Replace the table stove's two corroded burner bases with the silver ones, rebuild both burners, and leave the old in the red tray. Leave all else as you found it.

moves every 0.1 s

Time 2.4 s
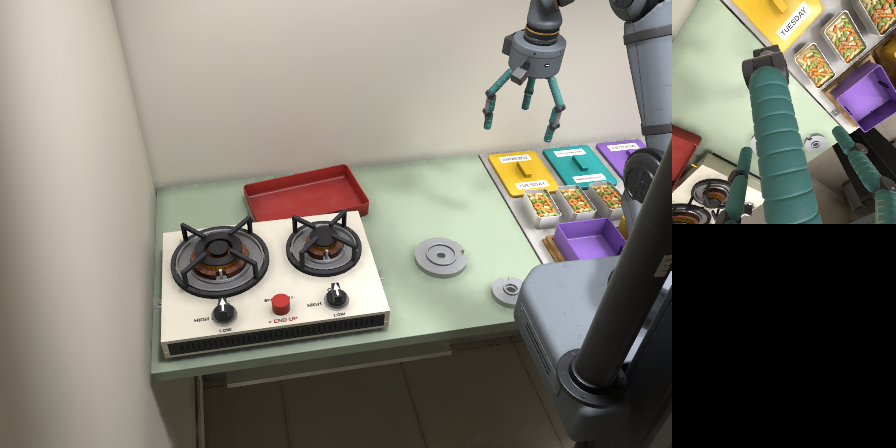C542 R596690541500600500599500516128e614594490

hold
B500504505
B500513517
B499525532
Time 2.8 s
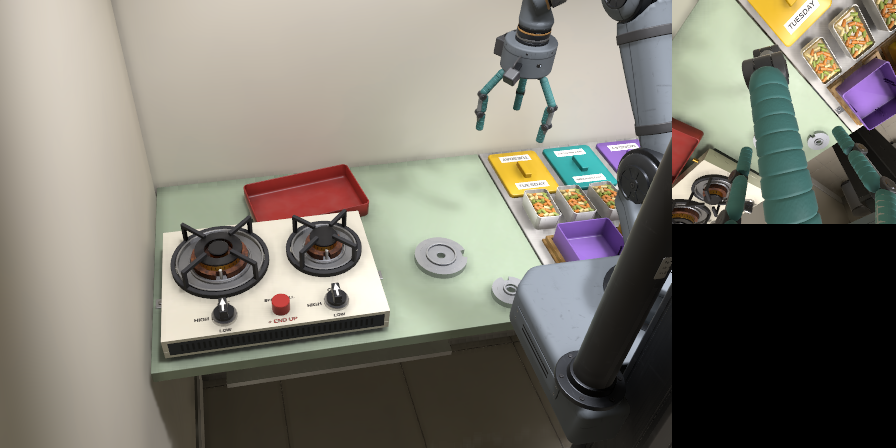C542 R588690540499600500598501520128e610594489

B499536546
B502545557
B504550565
B505552567
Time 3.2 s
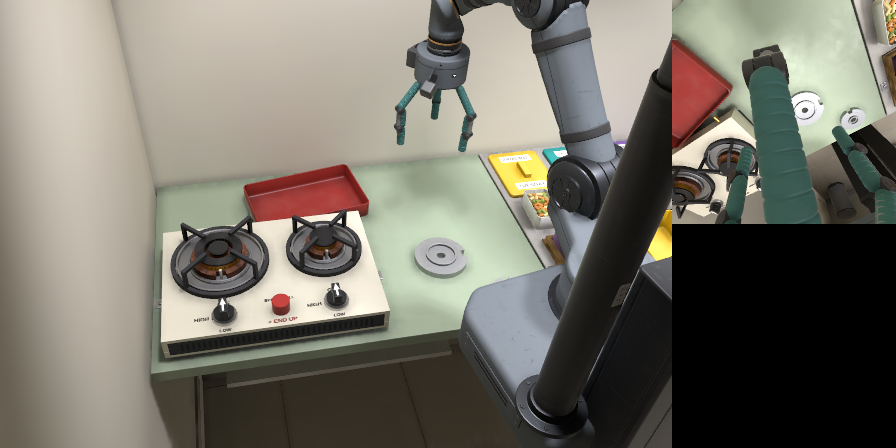C542 R548690530500600500594500535128e576594483

B508550565
B511546561
B511538552
B508528538
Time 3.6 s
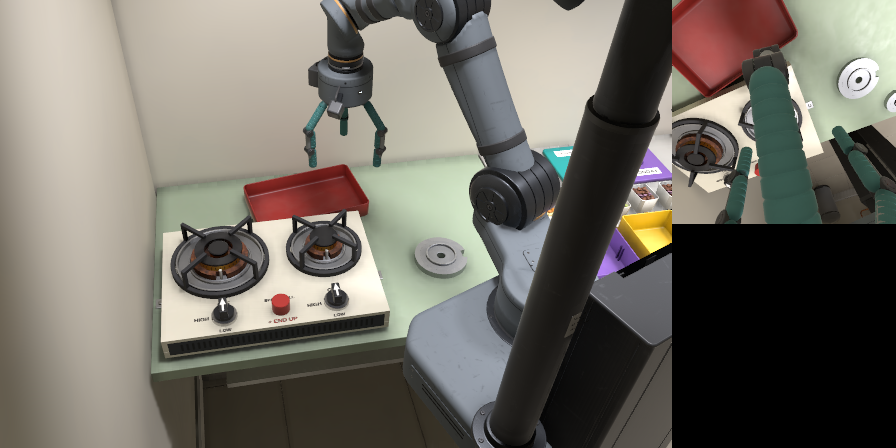C542 R499690512501600500585499553128e539594473

B505516523
B503505508
hold
hold
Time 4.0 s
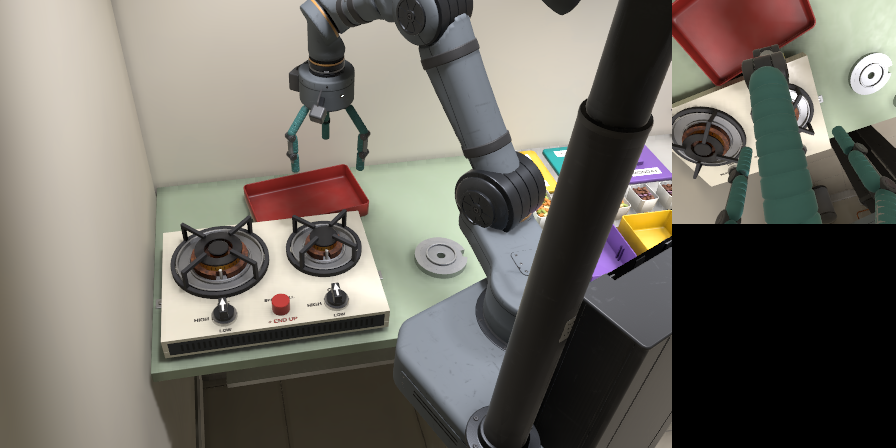C542 R494690510500600500584500555128e532594470

hold
hold
hold
hold
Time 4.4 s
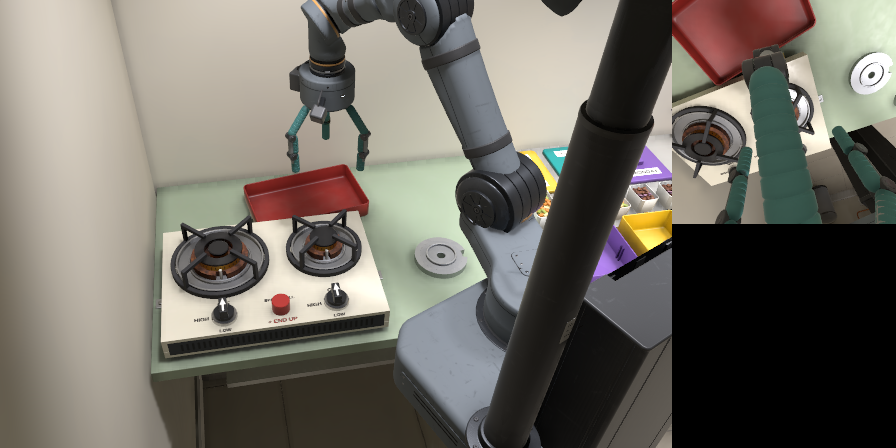C542 R494690510500600500584500555128e532594470

hold
hold
R501505493500499500460
R504510486500496500460
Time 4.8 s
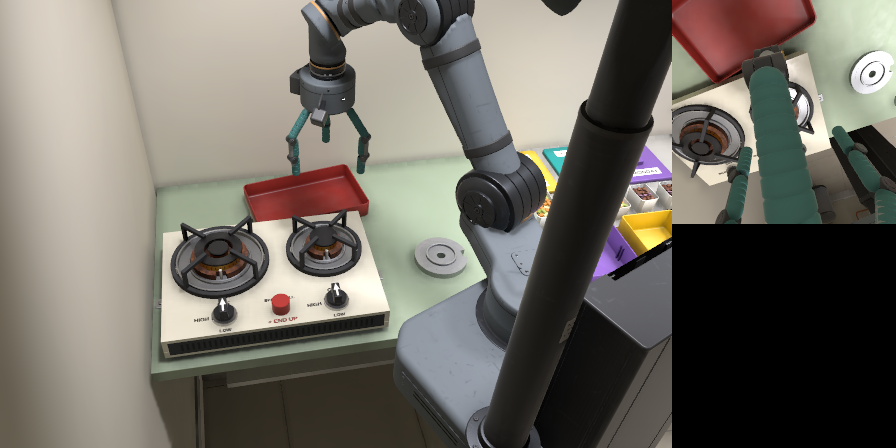C542 R494691507500600500583500556126e532594470

R506515479500491500460
R506519473500487500460
R507521470500486500460
R507522469500485500460
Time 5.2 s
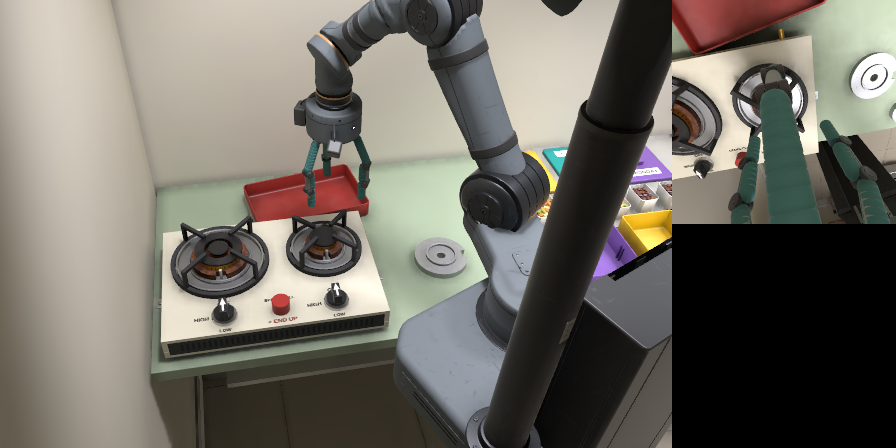C542 R498700496500600500570500571093e534591465

R507521470500485500460
R507521471499486500460
R506517477499491500460
R505511484500495500463
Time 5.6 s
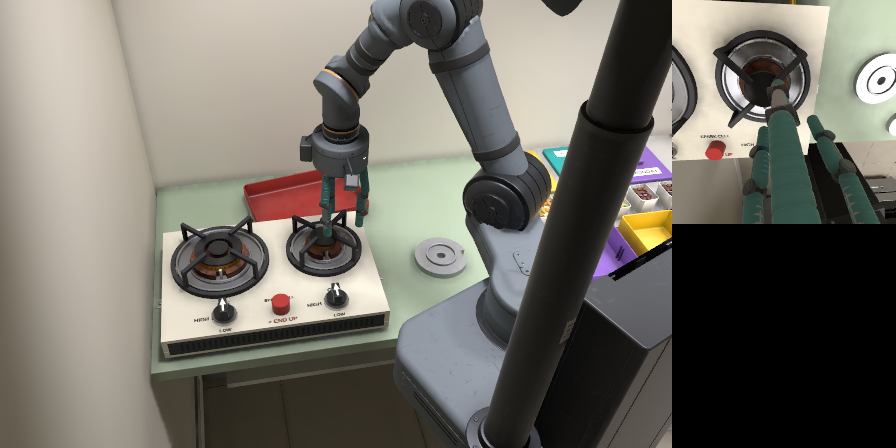C542 R501708484500600500557500582057e533591462

R502506491
hold
hold
hold
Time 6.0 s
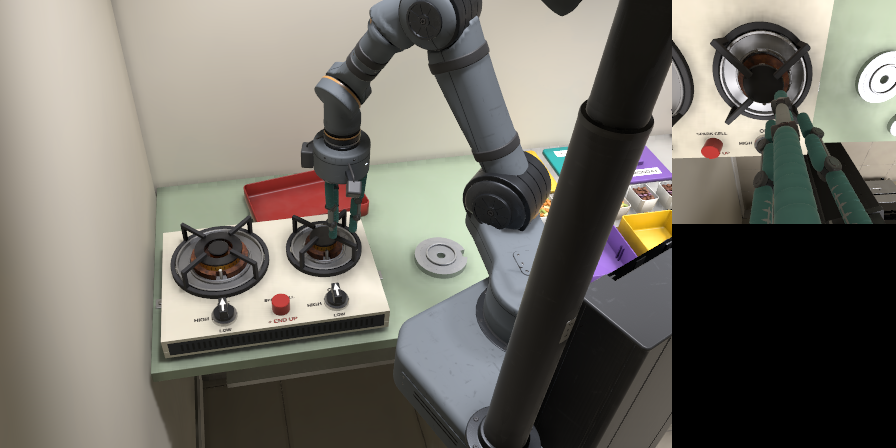C542 R501709483500600500556500583034e533591461

R501508500
R501516500
R500518500
R500515500
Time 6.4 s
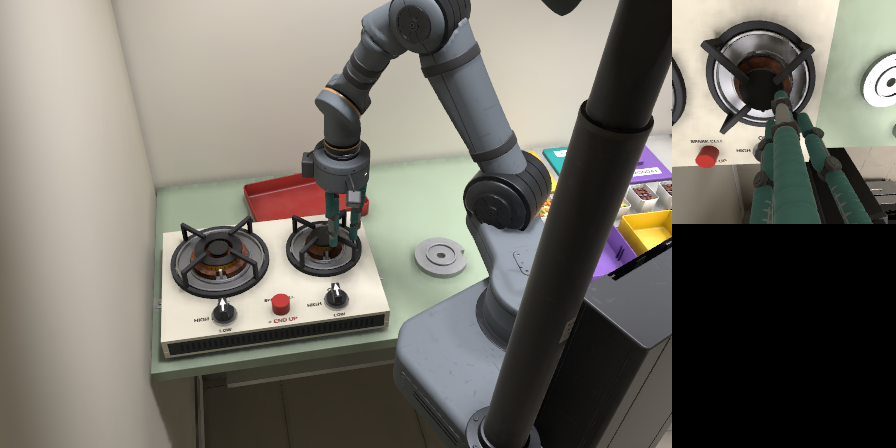C542 R501716483500600500556500583034e530593463

R500508500
hold
R500500500
R500500500500500500466
hold
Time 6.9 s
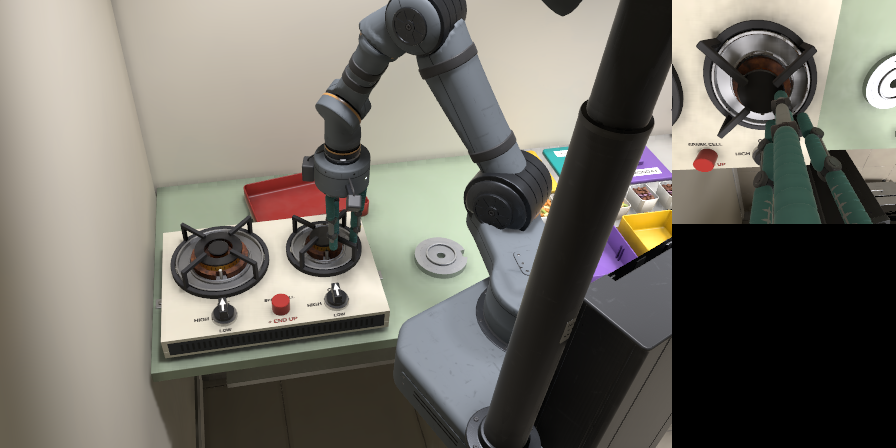C542 R501717483500600500556500583032e529594464

hold
hold
hold
hold
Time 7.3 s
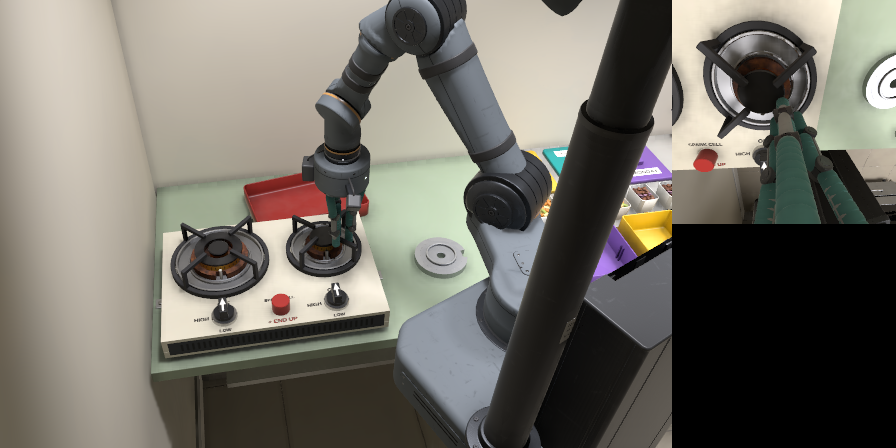C542 R501717483500600500556500583016e529594464

hold
hold
hold
hold
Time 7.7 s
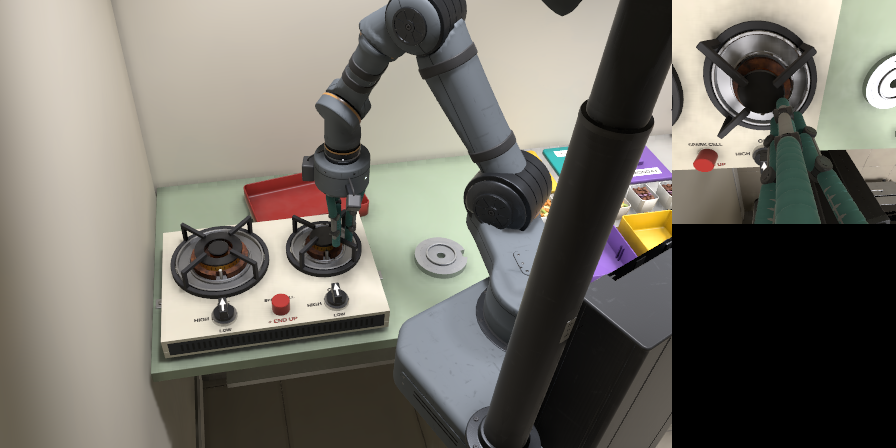C542 R501717483500600500556500583015e529594464

R500489500
R500478500
R501468502
R505463504
